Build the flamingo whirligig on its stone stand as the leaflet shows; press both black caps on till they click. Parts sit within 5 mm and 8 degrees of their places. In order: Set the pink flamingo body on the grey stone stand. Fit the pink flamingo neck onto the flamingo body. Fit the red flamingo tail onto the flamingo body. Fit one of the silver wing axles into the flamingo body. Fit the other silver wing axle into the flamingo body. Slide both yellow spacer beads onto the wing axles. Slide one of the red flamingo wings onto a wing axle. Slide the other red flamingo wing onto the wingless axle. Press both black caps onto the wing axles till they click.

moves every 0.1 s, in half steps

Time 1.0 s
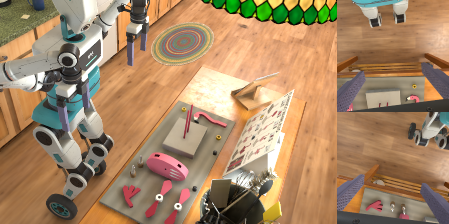C541 R433718483500600500535500594128e363678482 L483707575500600500535500594128e471658647

hold
hold
L506502499498502498500
L514504498499504494500
L525508495497506490500
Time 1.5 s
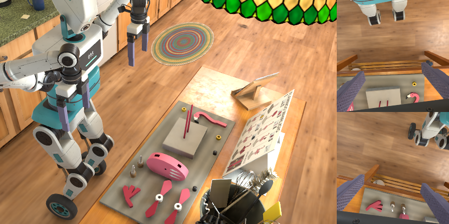C541 R433718483500600500535500594128e363678482 L485707575503600499537500593128e471658647

L535510492496510485500
L545510491494514483500
L553510490492518479500e502500514
L564510489493522473500e500498518
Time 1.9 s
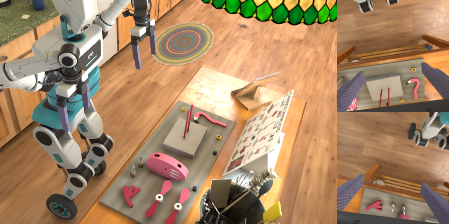C541 R433718483500600500535500594128e363678482 L495710573517598493548498588128e472659649

L570506486494526467500e504500519
L576504485494530463500e508504521
L580500483495534459500e507504523
L583492479497540455500e507506525
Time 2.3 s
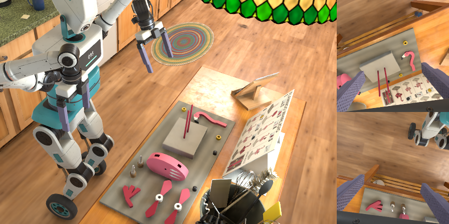C541 R433718483500600500535500594128e363678482 L512710569541590483565485574128e474660654

L581484475501546452500e507506525
L576478470504550448500e509506525
L567470463506554444500
L555462456511558439500
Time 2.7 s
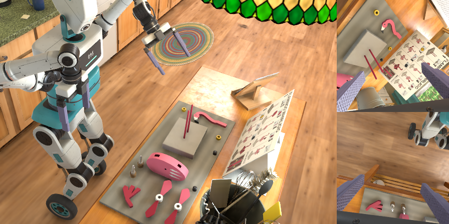C541 R433718483500600500535500594128e363678482 L528705562563570465577453544128e476661659

L542456446513562435500
L525450438516564433500
L506448434518564430500
L486446430521566424500
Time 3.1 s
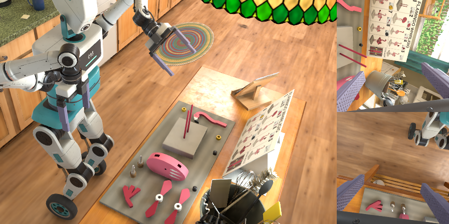C541 R433718483500600500535500594128e363678482 L532694548569541440552414501128e479664663

L466450430523566422500e516520516
L447454436521564420500e520524518
L432454444517564419500e522526523
L422452457513560421500
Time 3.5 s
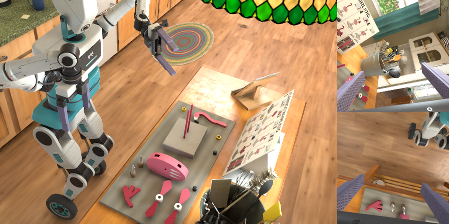C541 R433718483500600500535500594128e363678482 L520684535550515415487404476128e482668667

L418446475507556422500
L414438492500554428500
L412428512495552437500e509526547
L412428534494548445500e496516552
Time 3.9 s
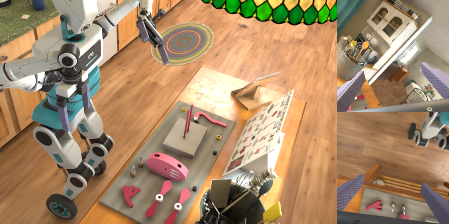C541 R433718483500600500535500594128e363678482 L503672534520499402438422488128e485673675

L418440551501544454500
L428462562511538461500
L446482568516530464500e482510552
L465504575522522466500e484516549
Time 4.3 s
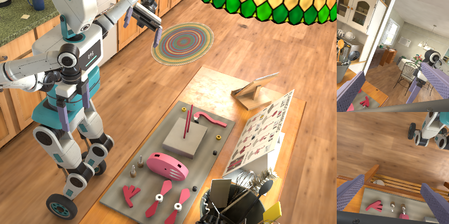C541 R433718483500600500535500594128e363678482 L486664549490506401414450505128e481674687

L487522579530514469500e481512546
L503532583533506472500e479510544
L520538585535498474500e479512540
L536542589535492476500e480512536
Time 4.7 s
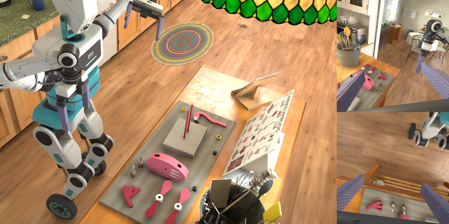C541 R433718483500600500535500594128e363678482 L488672567492532406405469498128e476677697

L548540592535486480500e480512534
L558538593534480484500e482512530
L562534596534476486500e483510526
L560528595529474489500e483510524
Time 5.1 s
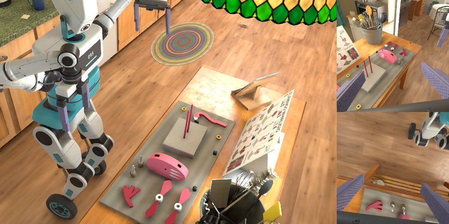C541 R433718483500600500535500594128e363678482 L499679585508552415403483480128e472681704

L556522593525474491500e485512522
L554516589523472493500e488510519
L549512584521472496500e488508515
L540510575516476498500e490508513
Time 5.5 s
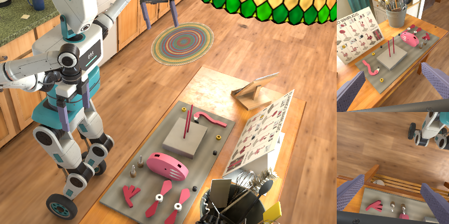C541 R433718483500600500535500594128e363678482 L512684607529566430410494457128e469684709

L533508566514478498500e493508511
L528504558512480497500
L521504545508484499500
L514502532506488499500
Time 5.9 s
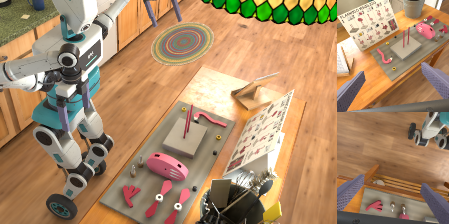C541 R433718483500600500535500594128e363678482 L517685618538570440416499446128e468686712

L508502519
L503500508502498500500
hold
hold
hold
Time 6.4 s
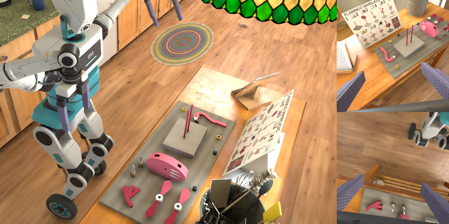C541 R433718483500600500535500594128e363678482 L518685620540571442417500444128e467686712

hold
hold
R498500498500502500500
R496502496500508498500
R493504491502516496500
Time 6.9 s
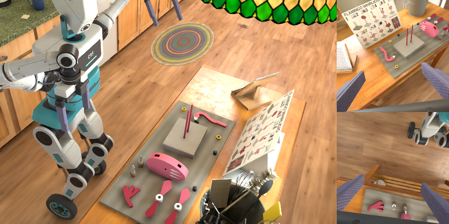C541 R432718482501600500539499592128e362679482 L518685620540571441417500444128e467686712

R490506485505522494500
R488508481505528494500e480516498
R486510480505534494500e476518497
R486512478507538493500e475528493
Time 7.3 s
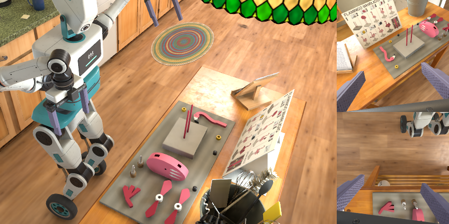C541 R430719479505600503556494583128e358683481 L518685620540571441417500444128e467686712

R487518476511542493500e475536491
R487524476513548493500e475540491
R490526479515552494500
R494530481517552494500 L500500500
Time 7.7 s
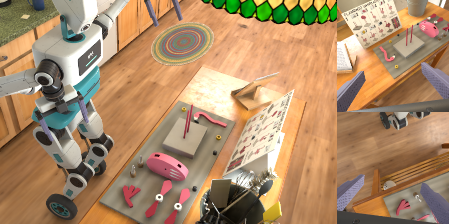C541 R427725473515598511583482552128e352692479 L518685620540571441417500444128e467686712

R500534484519552496500
R507536489521554496500e494554485
R515536494522554499500e502558482
R522538499522552501500e510556481
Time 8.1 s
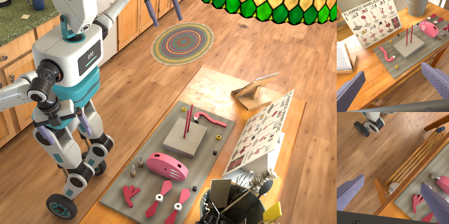C541 R429733471523595519596474511128e351705475 L518685620540571441417500444128e467686712

R532536504524550503500e520550480
R539534511524546505500e531550477
R544530517521544506500e535546478
R550524520519542508500e542538481
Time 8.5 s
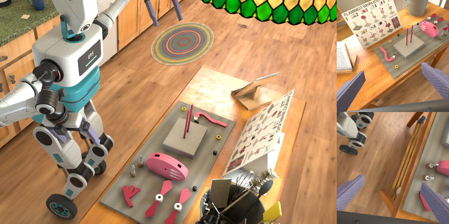C541 R437739473527593526595478478128e356716471 L518685620540571441417500444128e467686712

R554518524517540510500e548532481
R555512526515538512500e550522484 Le500500500
R555506528511538511500e552512488
R557500533509538511500e554502488 Le500500500
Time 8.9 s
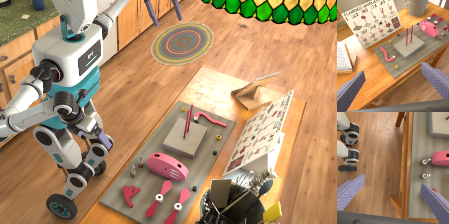C541 R448742479527592528586490449128e367721467 L518685620540571442417500444128e467686712

R553500532507534511500e549496494
R547496528505532511500e547490493 Le500498500
R544496523501530510500e547486497
R542494521499528508500e542478499
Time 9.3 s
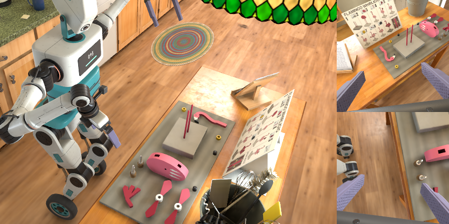C541 R459742485526594524571499430128e378719466 L518685620540571442417500444128e467686712

R538494518497526508500e538476500
R533494514497524508500e538480500
R527494509497520506500e532480502
R523496507495518506500e522478503
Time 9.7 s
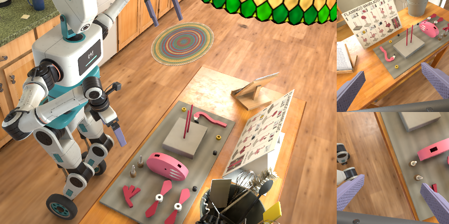C541 R467740488523596517556501417128e387714466 L518685620540571442417500444128e467685712

R518498504496516504500e520484502
R514498504496512502500e514490502
R508498501498506502500e508488503
R504498500e504492502
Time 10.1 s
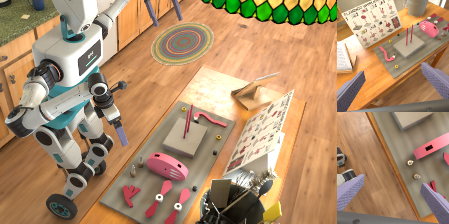C541 R469740489522597513549500413128e390711466 L518685620540571442417500444128e467686712

Re502500500
hold
hold
hold
B501500497
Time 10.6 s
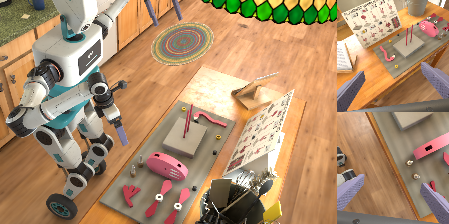C541 R470740489523597513549500413128e390711466 L518685620540571441417500444128e467686712

B505500486
B511500470
R500502498500502500500 L502502496 B517499454
B521499442
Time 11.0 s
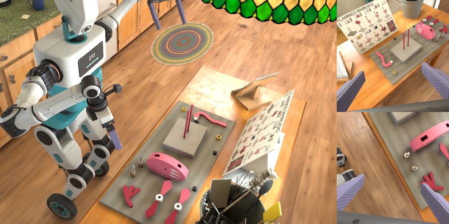C541 R464740482524597511541500409128e382711466 L523685608535571438413500451128e480686704

R498500498 L500500496 B523499435
B524499432
B523498435
B520498442
